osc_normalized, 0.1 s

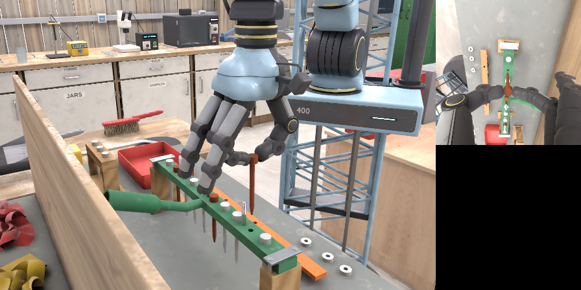R 677 -34 253, 1 0 -100, 82 -57 1, 13, tips 0 -20 157, 30 101 174, 0 17 160, -30 101 173. Camera 1210 144 495, -85 -38 -36, -40 92 -1

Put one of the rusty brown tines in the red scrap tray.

[-0.092, -0.081, 0.060, 0.005, -0.015, 0.000, 1.00, 0.000, 0.000, 0.000, 0.000, 0.000, 0.000, 0.000, 0.000, 0.000, 0.000, -0.010, 0.002]
